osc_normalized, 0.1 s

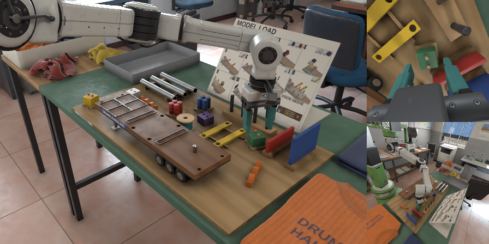R 815 -336 82, 0 0 -100, 72 -70 0, 58. Base. Camera -16 -606 606, 73 46 -51, 52 -85 -2

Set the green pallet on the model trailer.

[0.001, -0.001, -0.059, 0.000, 0.000, 0.000, -0.23, 0.000, 0.000, 0.000]
